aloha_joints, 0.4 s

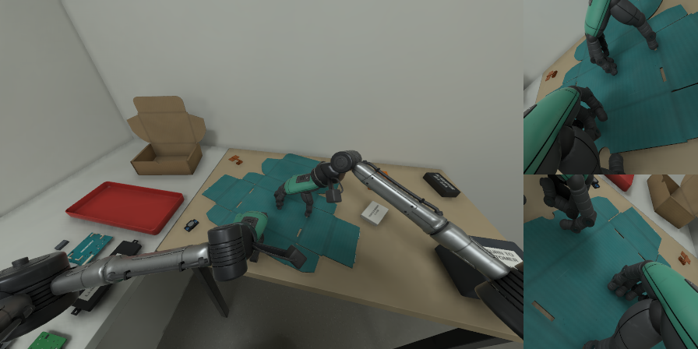R joints 63 31 -54 89 77 -71 -34, 540 -35 17, 0 0 -100, 22 97 0, 71, tips 19 3 125, 21 90 125, 5 88 125, -12 90 122, -27 90 109. L joints 51 42 -67 136 14 -92 71, 416 57 20, 11 -1 -99, -99 9 -11, 28, tips 16 -17 107, 16 -77 108, 6 -44 74, -10 -41 66, -22 -39 60. Torso joints 193. Base. Head 7 29. Camera 171 11 450, 77 11 -63, 12 -99 -2
[0.898, 0.738, -1.176, 2.375, 0.241, -1.604, 1.234, 0.30, 0.016, -0.017, 0.107, 0.016, -0.077, 0.108, 0.006, -0.044, 0.074, -0.010, -0.041, 0.066, -0.022, -0.039, 0.060, 1.098, 0.535, -0.936, 1.552, 1.349, -1.232, -0.596, 0.74, 0.019, 0.003, 0.125, 0.021, 0.090, 0.125, 0.005, 0.088, 0.125, -0.012, 0.090, 0.122, -0.027, 0.090, 0.109, 0.193, 0.000, 0.000, 0.000, 0.122, 0.497]

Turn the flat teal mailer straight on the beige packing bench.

[0.901, 0.736, -1.174, 2.370, 0.245, -1.602, 1.231, 0.29, 0.017, -0.017, 0.107, 0.016, -0.077, 0.108, 0.006, -0.044, 0.075, -0.010, -0.041, 0.066, -0.021, -0.039, 0.060, 1.119, 0.496, -0.930, 1.432, 1.435, -1.284, -0.808, 0.49, 0.016, 0.020, 0.125, 0.021, 0.080, 0.126, 0.004, 0.086, 0.125, -0.012, 0.090, 0.122, -0.027, 0.092, 0.109, 0.193, 0.000, 0.000, 0.000, 0.122, 0.497]
